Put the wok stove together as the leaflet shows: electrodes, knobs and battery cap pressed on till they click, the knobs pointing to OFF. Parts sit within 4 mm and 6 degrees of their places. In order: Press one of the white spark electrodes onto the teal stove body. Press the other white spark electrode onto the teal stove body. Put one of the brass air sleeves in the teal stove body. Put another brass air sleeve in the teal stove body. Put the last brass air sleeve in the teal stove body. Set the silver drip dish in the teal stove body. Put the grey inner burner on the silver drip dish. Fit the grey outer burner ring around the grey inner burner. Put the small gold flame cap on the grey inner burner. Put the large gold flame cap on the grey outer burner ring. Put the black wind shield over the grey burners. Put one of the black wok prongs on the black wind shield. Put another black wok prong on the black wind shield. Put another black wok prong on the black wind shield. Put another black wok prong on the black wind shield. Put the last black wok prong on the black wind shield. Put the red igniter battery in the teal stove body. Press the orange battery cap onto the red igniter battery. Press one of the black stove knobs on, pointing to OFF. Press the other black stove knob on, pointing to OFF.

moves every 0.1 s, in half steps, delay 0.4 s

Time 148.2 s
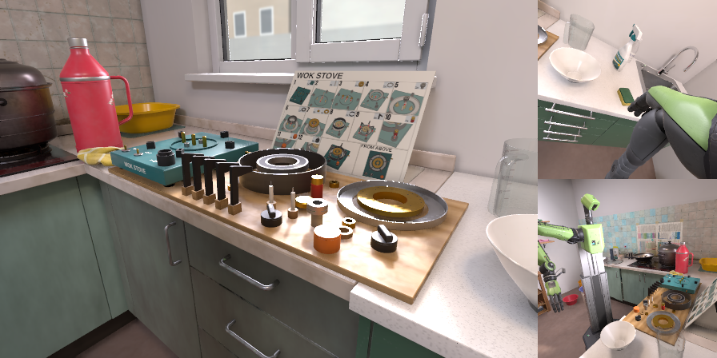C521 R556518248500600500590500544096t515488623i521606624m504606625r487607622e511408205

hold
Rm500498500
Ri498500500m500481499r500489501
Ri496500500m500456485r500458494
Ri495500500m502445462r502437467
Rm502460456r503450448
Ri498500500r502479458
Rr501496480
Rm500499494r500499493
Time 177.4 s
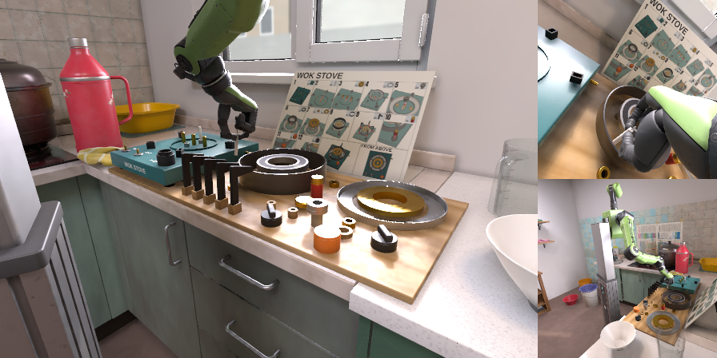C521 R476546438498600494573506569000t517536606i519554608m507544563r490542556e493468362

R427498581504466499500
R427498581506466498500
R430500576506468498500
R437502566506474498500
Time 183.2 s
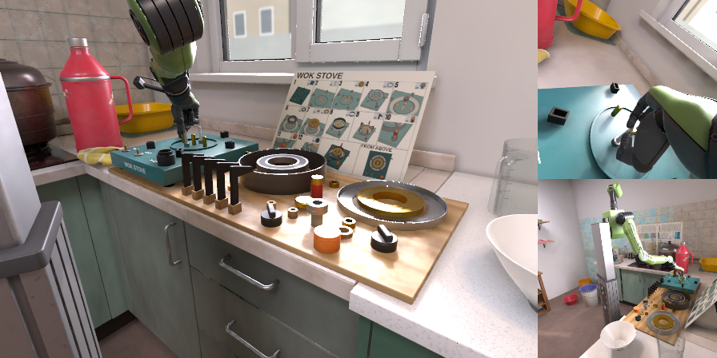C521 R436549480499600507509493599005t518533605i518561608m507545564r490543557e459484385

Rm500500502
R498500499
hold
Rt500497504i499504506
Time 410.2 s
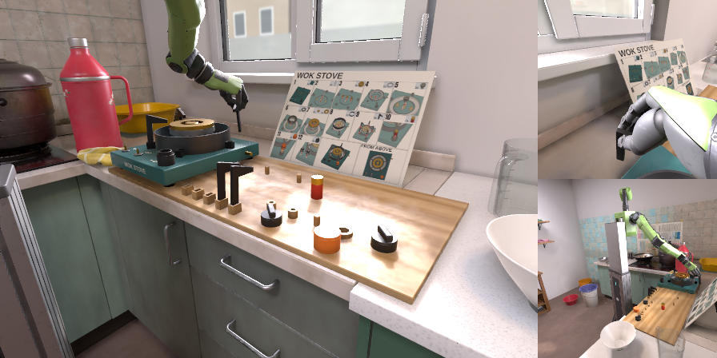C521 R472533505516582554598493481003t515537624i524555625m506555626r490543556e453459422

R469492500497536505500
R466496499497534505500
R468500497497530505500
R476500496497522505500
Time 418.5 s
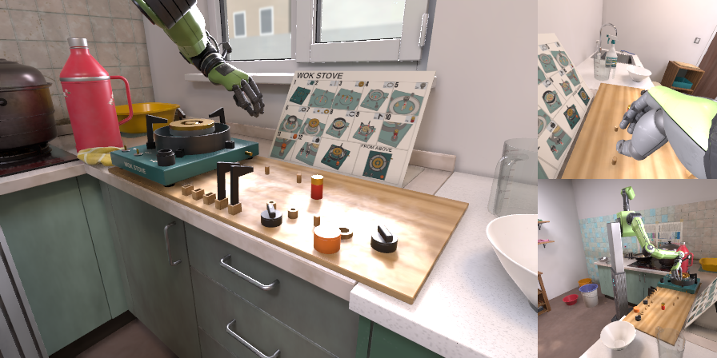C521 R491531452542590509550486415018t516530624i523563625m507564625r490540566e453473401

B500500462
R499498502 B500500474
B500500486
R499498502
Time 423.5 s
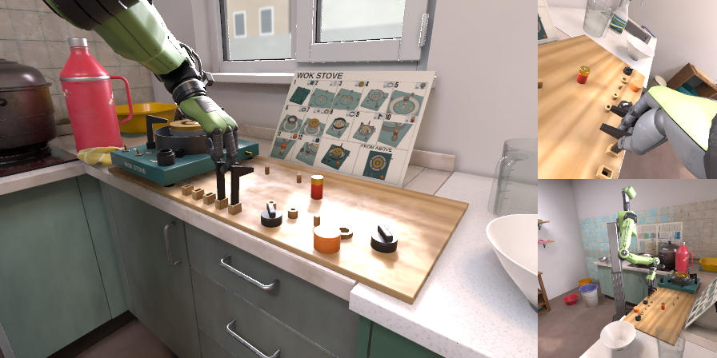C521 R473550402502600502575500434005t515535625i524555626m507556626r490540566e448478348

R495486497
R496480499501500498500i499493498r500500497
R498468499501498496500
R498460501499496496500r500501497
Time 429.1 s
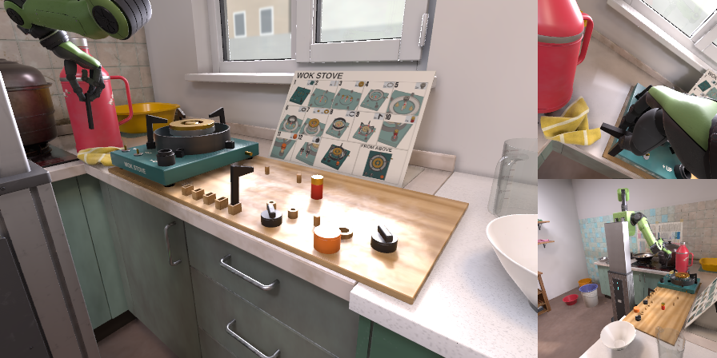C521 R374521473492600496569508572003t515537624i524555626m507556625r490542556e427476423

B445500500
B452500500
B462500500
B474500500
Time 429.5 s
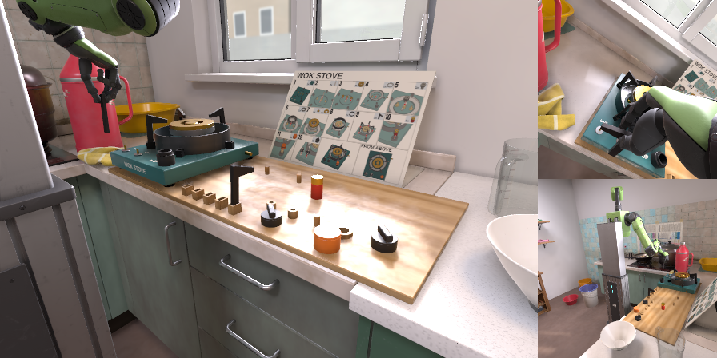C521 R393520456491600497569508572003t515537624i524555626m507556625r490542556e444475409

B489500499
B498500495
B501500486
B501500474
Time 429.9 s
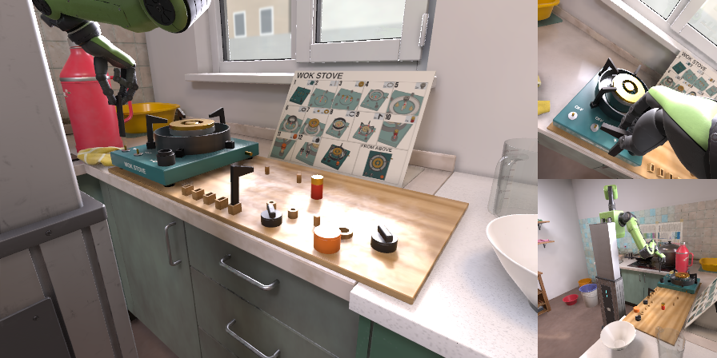C521 R408520443491600497569509572003t515537624i524555626m507556625r490542556e460475395

R503498497500502500500 B500500463
B500500454
R503500497 B500500445
B500500437
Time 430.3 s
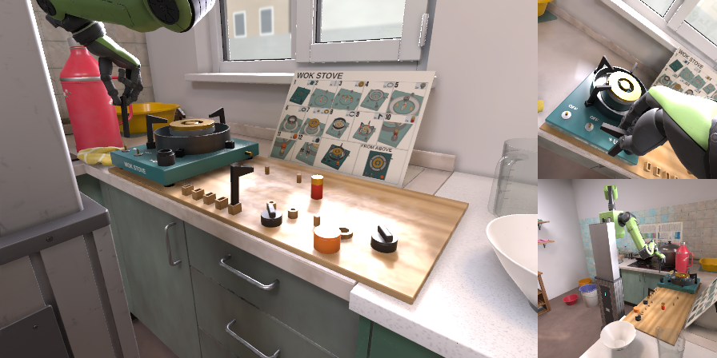C521 R410520443491600497570508571003t515537624i524555626m507556625r490542556e463475392

B500500431
B500500427
R501498498 B500500424
B500500423
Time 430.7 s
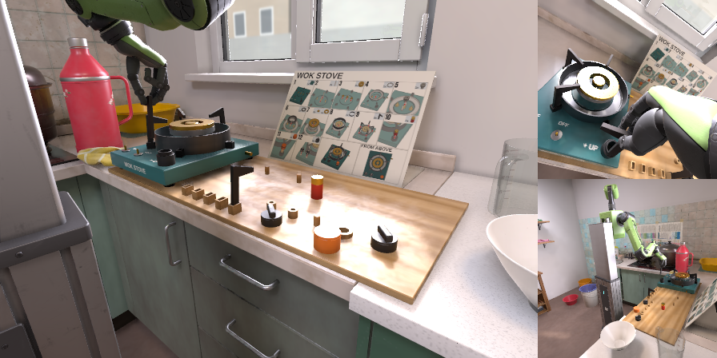C521 R427520440491600498579508560003t515537624i524555626m507556625r490542556e471476383

B500500423
B500500424
B500500427
B500500432
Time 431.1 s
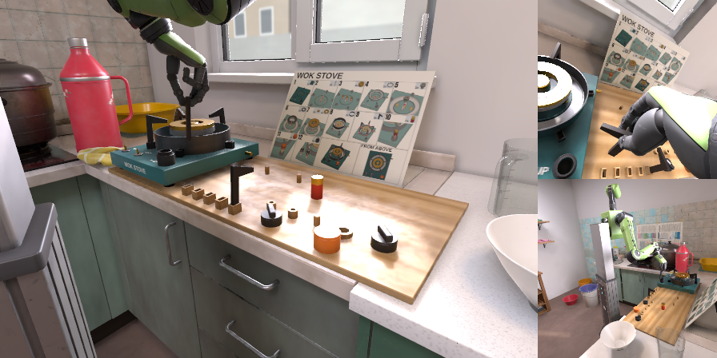C521 R451520432491600500591508541003t515537624i524555626m507556625r490542556e482476366

B500500439
B500500447
B500500455
B500500465
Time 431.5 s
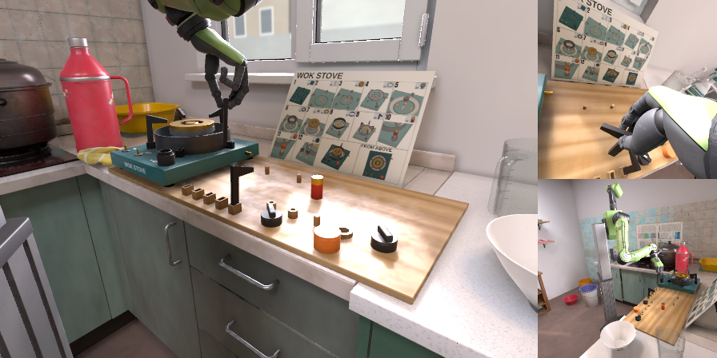C521 R477520416491600502598508517003t515537624i524555626m507556625r490542556e490475347

R499498502 B500500476
B500500487
hold
hold
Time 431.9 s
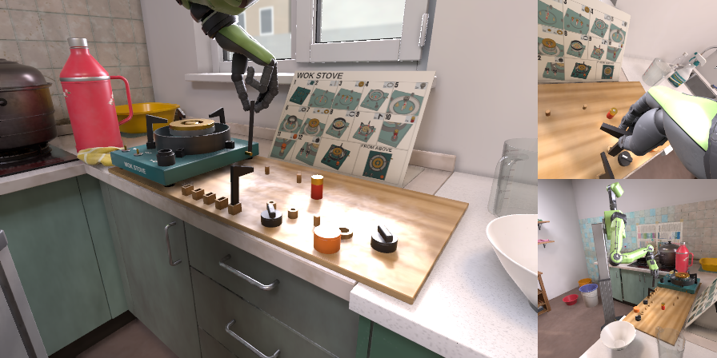C521 R490520403491600504600508501003t515537624i524555626m507556625r490542556e492475332

hold
hold
hold
R498500509500496500500
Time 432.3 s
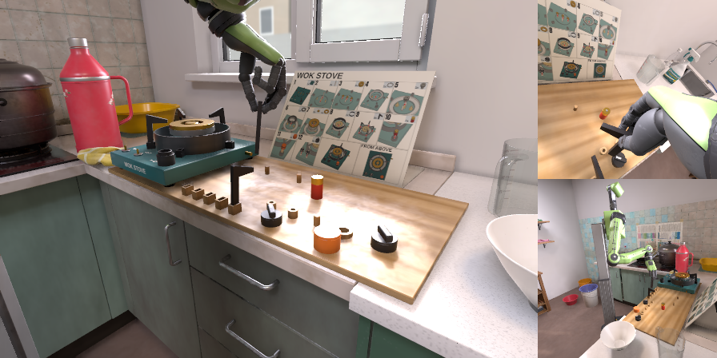C521 R493520400492600504600508498003t515537624i524555626m507556625r490542556e492476328

R496500522501490502500
R491502540503482503500
R487504556504472505500
R484506569505466505500
R482508576505464505500
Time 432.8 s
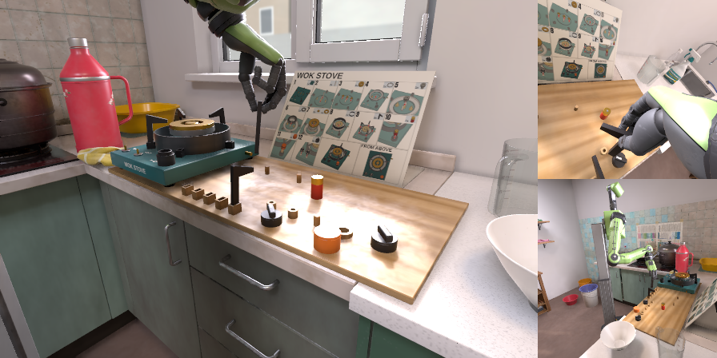C521 R493520401491600504600509499003t515537624i524555626m507556625r490542556e492476328

R481508578505464503500
R479506579505464503500
R475508580506464500500
R473508580508462500500
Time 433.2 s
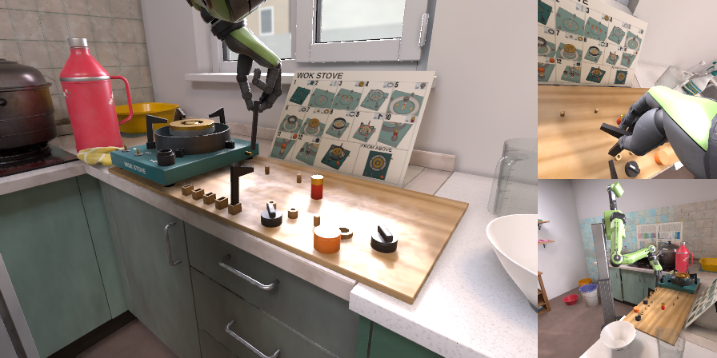C521 R490521413488599504598511519003t515537624i524555626m507556625r490542556e489479334

R472510579508462498500
R471510581508464498500
R467510582508464498500
R465510583507464496500
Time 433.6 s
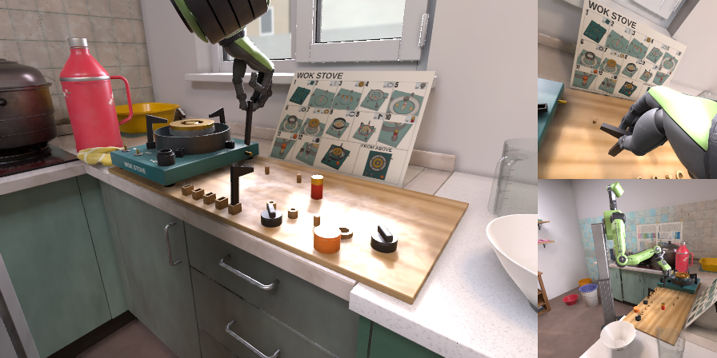C521 R486523428485599503590512542003t515537624i524555626m507556625r490542556e483483344

R463512583507464494500
R461512584509464493500
R462510577508468492500
R465508568506472492500
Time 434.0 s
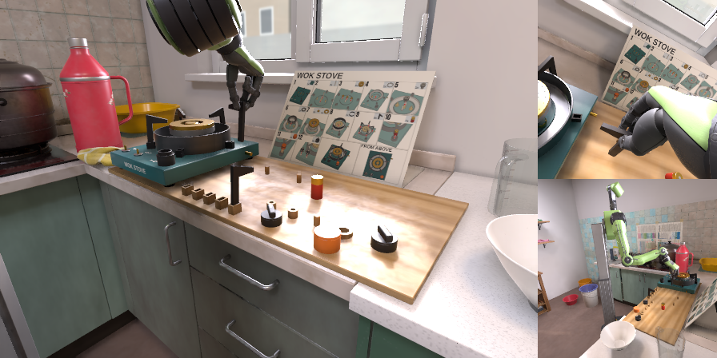C521 R480525446485599504575509566003t515537624i524555626m507556625r490542556e475486355

R475506551507480494500
R484504532505488496500
R493502512501494498500
R497498503
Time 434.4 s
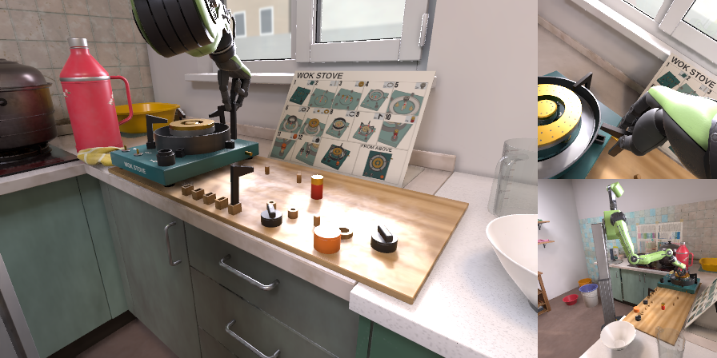C521 R471529466489599505552501586003t515537624i524555626m507556625r490542556e466486368

hold
hold
R496500495502500499500
R496502493504498499500
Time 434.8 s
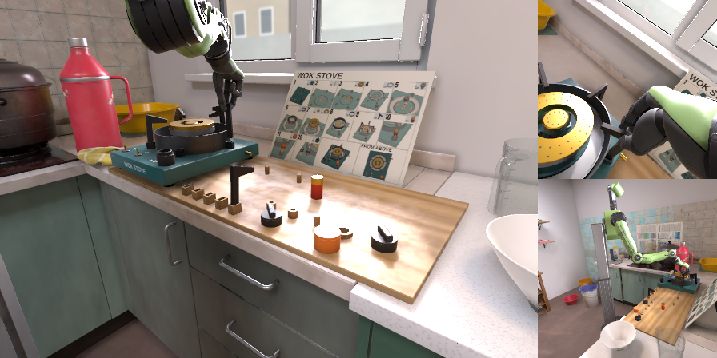C521 R467530474492599507542497591003t515537624i524555626m507556625r490542556e462485375

R496504493
R497504497
R498504499500500500500
hold
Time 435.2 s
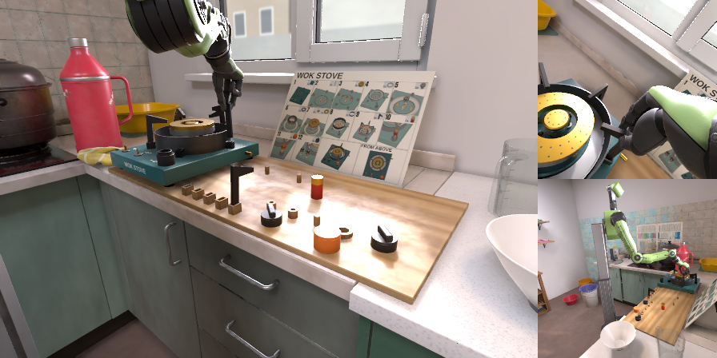C521 R467530474492599507542497591003t515537624i524555626m507556625r490542556e462485374

hold
hold
hold
R498502499
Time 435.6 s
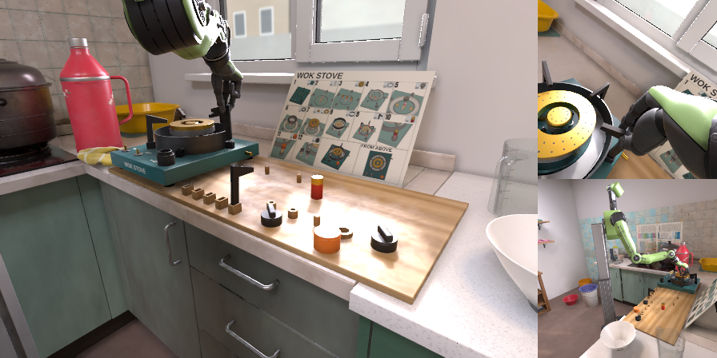C521 R467531473492599508541496591003t515537624i524555626m507556625r490542556e462485373

R498504499
R500506500500500500500
R500506500
R500504500
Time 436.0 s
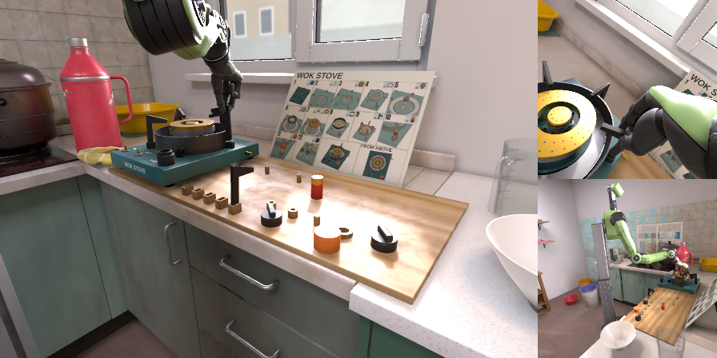C521 R467531473492599508541496591003t515537624i524555626m507556625r490542556e462485373

R500506500
R500508500
R498510501
R498510501
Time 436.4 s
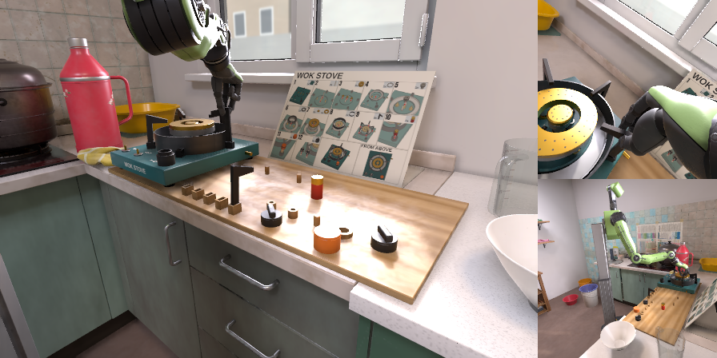C521 R466532473492599508541496591003t515537624i524555626m507556625r490542556e462485373

R500508500500500500500t503513496i498492497r500501500
R500508500
R499510498
R499508498
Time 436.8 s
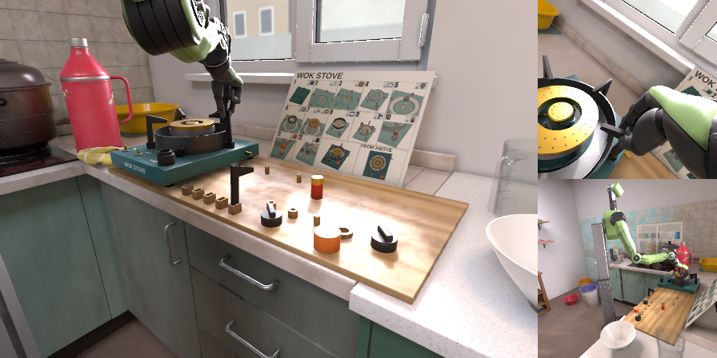C521 R466534473491599508540496591003t515537624i524555626m507556625r490542556e461485373

R498506501
R498502501
hold
hold
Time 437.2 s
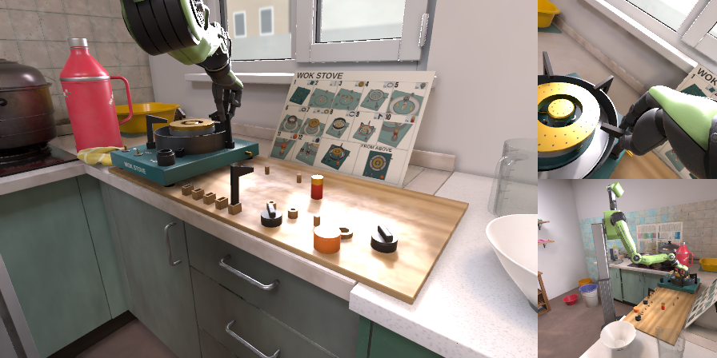C521 R467537473491599508540496591003t515537624i523555626m507556625r490543556e461485373

R499500498500500500500t501510497i499494498m499496498
R498498499t500503499i500498499m500499499
Rt500499500i500501500m500501500
R498498501t500498500i500502500m500502500
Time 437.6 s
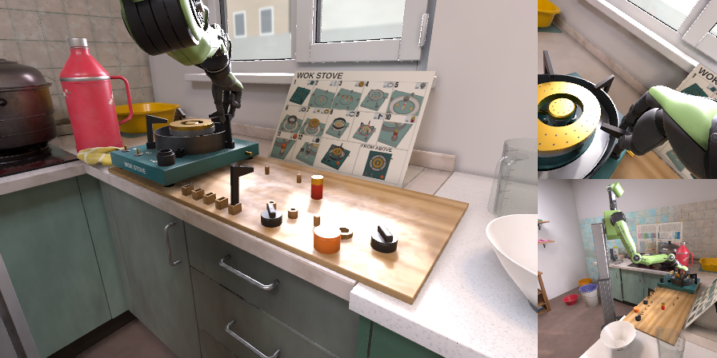C521 R466537473491599508540496591003t515537624i523555626m507556625r490543556e461485373

R498492501t500497500i500503500m500503500
R500482500t501500500i499500500m500500499
R500466494501500498500t500496500i500506500m500504500r500499502
R502456485503496495500t500496500i500506500m500505500r500499505
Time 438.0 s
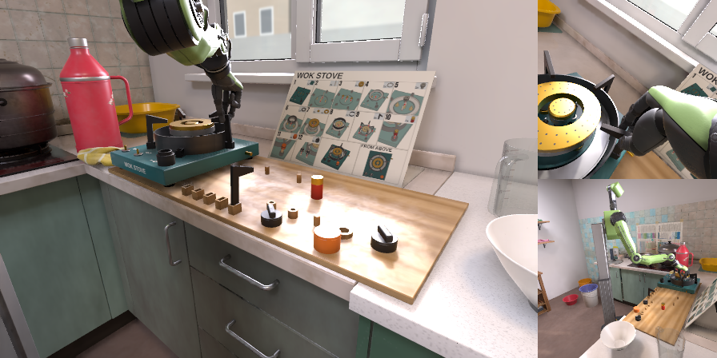C521 R466537473491599508540496591006t515535624i524556626m507557625r490543556e461486373

R505462467504486486500r500497506
R507478452505478480500r500498506
R506494442506476477500r500499505
R506504442506474477500
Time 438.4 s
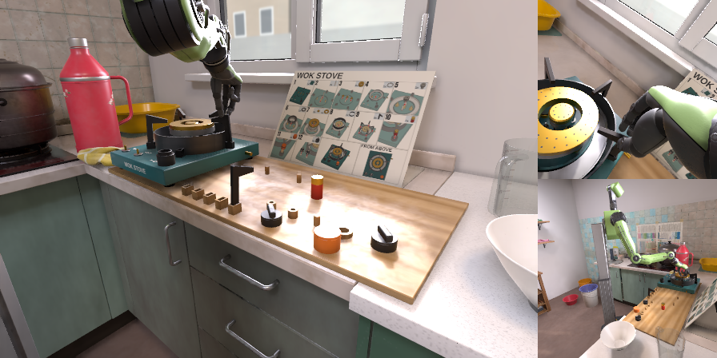C521 R466533473492599509540496591010t515534624i523558626m506559625r490543556e461486372

R506512440504474478500r500500502
R506514440504474476500
R506514440504474476500
R507514438504474478500
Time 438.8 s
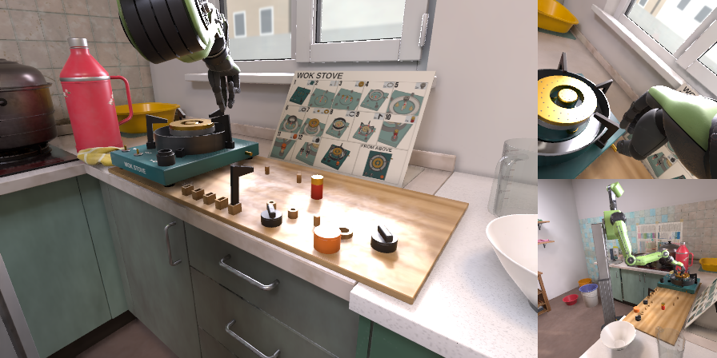C521 R468528462505599513523486596018t515530624i524564626m506563625r490540564e465488360

R507516436504474478500
R506516434504472478500
R509516435504472478500
R511514435504472478500
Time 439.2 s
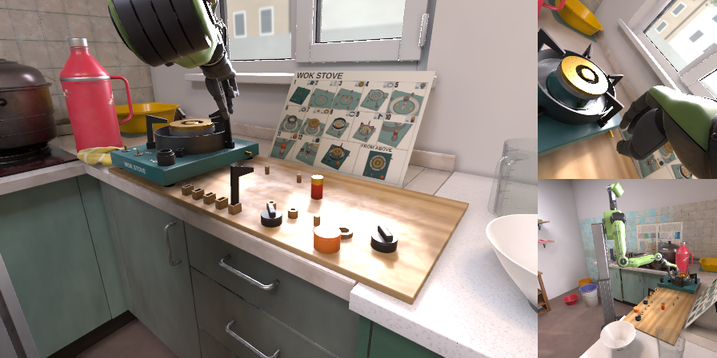C521 R471530449519596518500481598019t515530624i524564626m506563625r490540566e469489345

R511514435502472479500
R511514435502472479500
R511512437502472479500
R510510439500472479500
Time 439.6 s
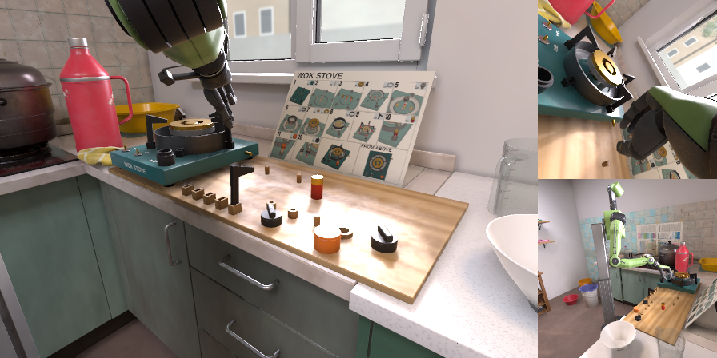C521 R473533435531591527477480595019t515530624i524564626m506563625r490540566e474485329

R510510439500472479500
R509512437501472481500
R508516433501472481500
R506520432501472481500
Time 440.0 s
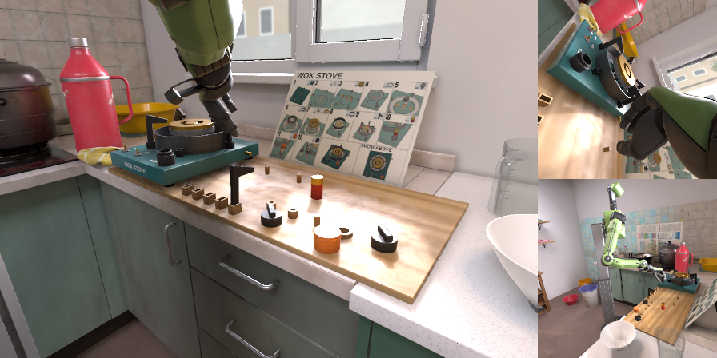C521 R476536421539585536454484587019t515530624i524564626m506563625r490540566e481478315

R504524432501474481500
R503524437501476483500
R502520449501484487500
R501514466500490492500
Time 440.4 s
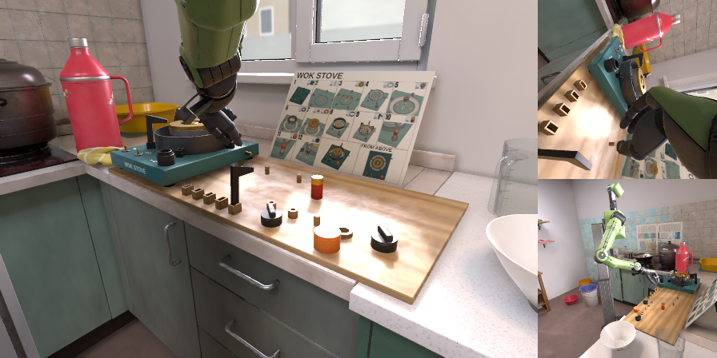C521 R478539407542578546434492575019t515530624i524564626m506563625r490540566e487470306

R500506485
R501502496
R500500500
hold
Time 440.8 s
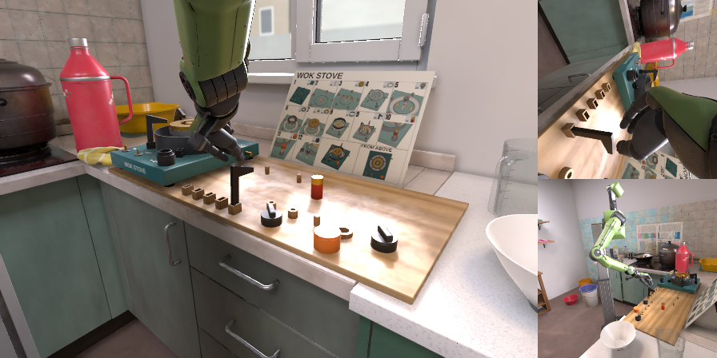C521 R478543396543573553423499564019t515530624i524564626m506563625r490540566e488464298

R500500500
R504506501500502500500
R507512502498504501500
R505520503498506501500
R502528501500508500500t500504500i500495500m500497501
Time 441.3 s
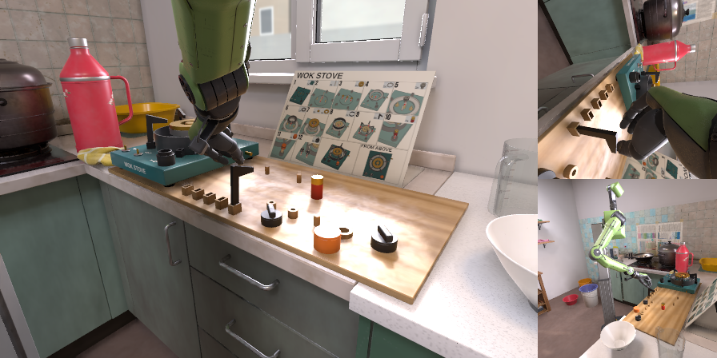C521 R478544394543573553422500563019t515530624i524564626m506563625r490540566e488463297

R500524500501506502500t500505500i500494500m500496501
R500516500500504500500t500505500i500494500m500495500
R500508500t500505500i500493500m500494500
Rt500505500i500494500m500494500
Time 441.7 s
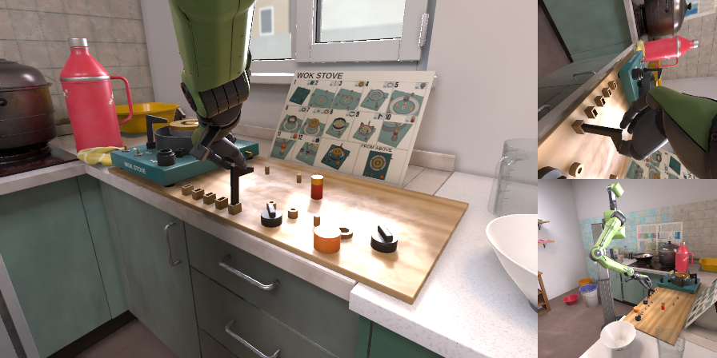C521 R480547395545573551424500565018t515530624i524564626m506563625r490540566e487465298

Rt500505500m500494500
Rt500503499i499496499m500498499
Rt501509497i499494498m499497498r500500499
Rt501514495i498492497m499495497r500500497
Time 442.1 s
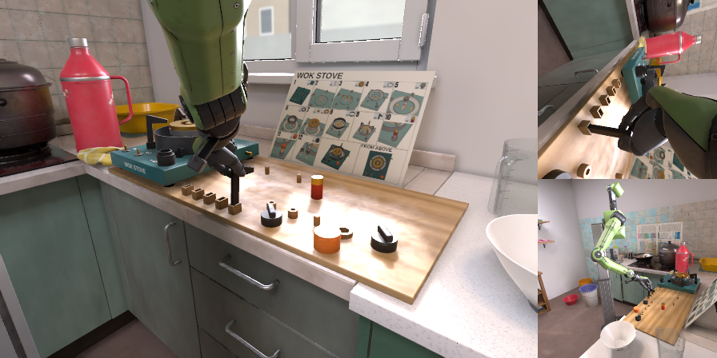C521 R480550395546573550426500567006t515536625i524556626m507557626r490540566e483468299

Rt502516494i498492496m499494496
R498498499502498499500r500500497
R496496495503494497500t501514495i498491497m500494497r500500497
R496490495505492495500i498491497
R497484497503492497500r500501497
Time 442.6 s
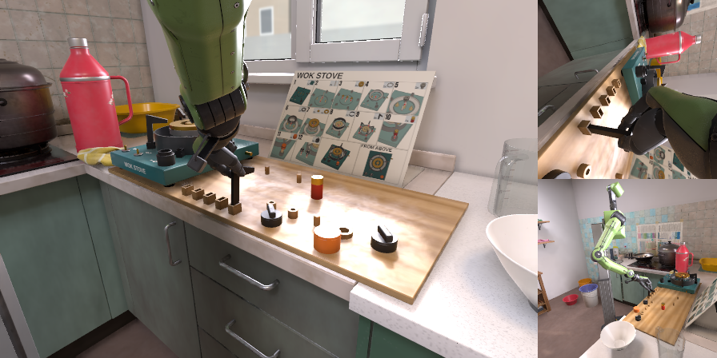C521 R480550395546574550426500567003t515536625i524555626m506555626r490540564e483468299

R499470498502492499500
R502460499498490501500r500501497
R500460500498490501500
R498468501498492501500
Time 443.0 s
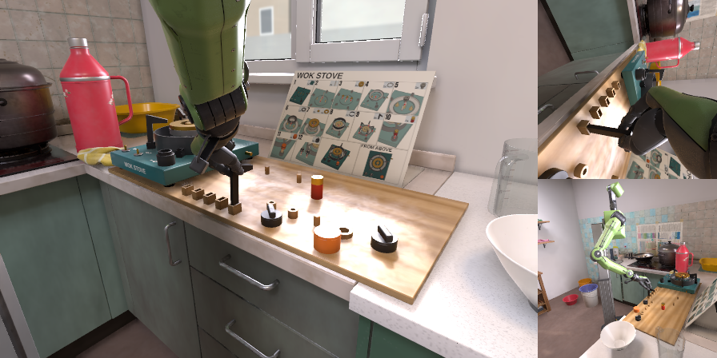C521 R479549394545571554423500564003t515537624i524555626m506555625r490540560e484467298

R498482501r500501499
hold
hold
R510498506500498500500
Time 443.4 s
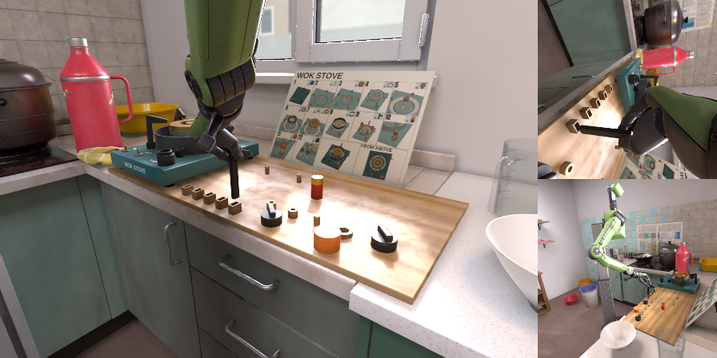C521 R479541394541572556419500558003t515537624i524555626m507556625r490542557e491461297

R526494511498498499500
R548486524495496497500
R568480533493494498500
R577478536491494498500
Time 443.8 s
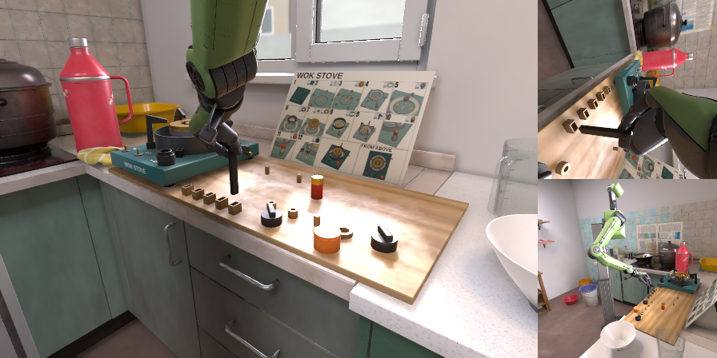C521 R479540394540572556418501558003t515537624i524555626m507556625r490542556e493459298

R572478536493496498500
R553482526495496497500
R532488516497498497500
R512494507
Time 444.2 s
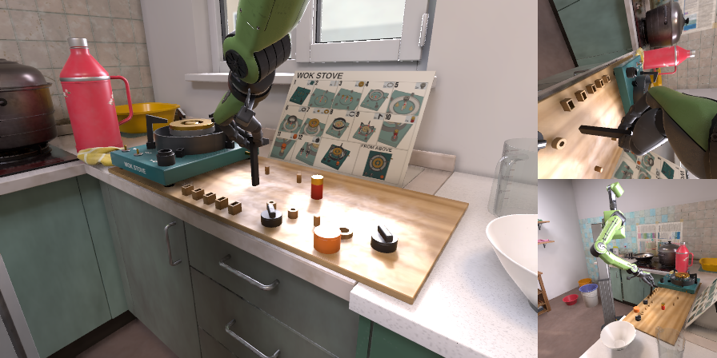C521 R491536399539574555416504554003t515537624i524555626m507556625r490542556e505453306

hold
hold
hold
hold
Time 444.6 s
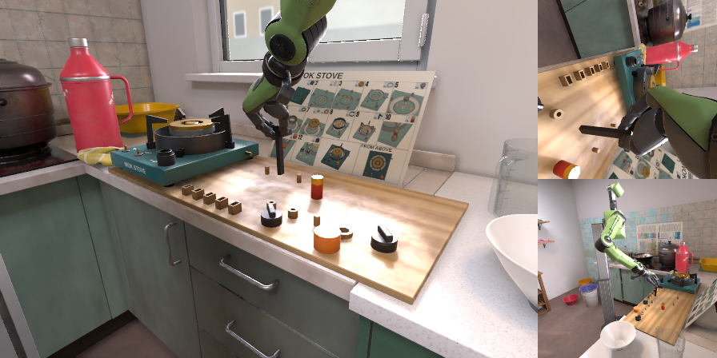C521 R502533404538576553415507552003t515537624i524555626m507556625r490542556e516443317

hold
B500500507
B500500519
B500500533
R499498502 B500500545
